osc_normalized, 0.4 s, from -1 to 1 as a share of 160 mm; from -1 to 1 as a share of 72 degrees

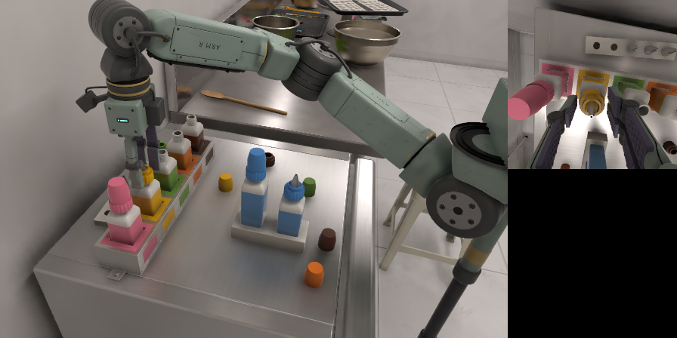R 781 104 136, 0 0 -100, 18 -98 0, 44. Base. Camera 466 581 538, 19 -79 -58, -96 -26 5

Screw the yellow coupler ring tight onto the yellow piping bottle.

[-0.002, 0.001, 0.002, 0.001, 0.000, 0.636, 0.27, 0.000, 0.000, 0.000]
